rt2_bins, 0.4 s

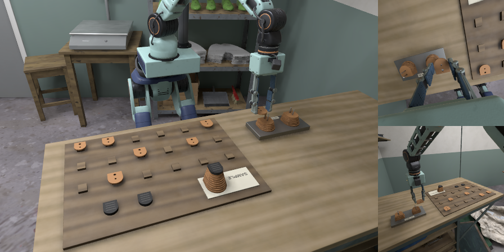R 590 202 935, 13 0 -99, 1 -100 0, 45. Base. Camera 1287 -323 1407, -78 29 -56, 33 94 2

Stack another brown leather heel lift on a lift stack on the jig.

0 127 153 121 129 129 128 188 128 128 128
